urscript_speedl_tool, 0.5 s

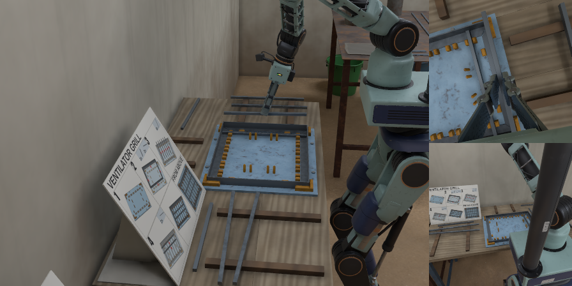R 168 780 1832, -29 95 5, 14 0 99, 9. Base. Camera 860, -1 45 90, 100 2 0

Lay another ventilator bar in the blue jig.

speedl(in_tool([-0.006, -0.168, 0.004, 0.00, -0.04, -0.01]), a=5)
rq_move(255)
set_base([0.000, 0.000, 0.000])
